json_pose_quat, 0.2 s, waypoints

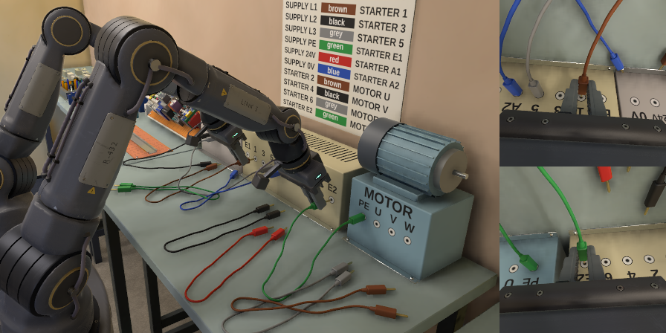R 613 -195 78, 50 -1 -87, 0 100 -1, 12. L 612 102 79, 50 -1 -87, 1 100 0, 12. Base. Camera 6 -831 526, 52 76 -39, 83 -56 0
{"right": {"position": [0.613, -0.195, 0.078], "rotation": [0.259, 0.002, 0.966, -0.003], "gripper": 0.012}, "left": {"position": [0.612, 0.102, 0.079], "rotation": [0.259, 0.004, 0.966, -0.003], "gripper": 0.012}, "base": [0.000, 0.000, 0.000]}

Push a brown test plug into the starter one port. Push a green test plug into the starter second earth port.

{"right": {"position": [0.621, -0.195, 0.079], "gripper": 0.000}, "left": {"position": [0.619, 0.102, 0.079], "rotation": [0.259, 0.006, 0.966, -0.003], "gripper": 0.000}}
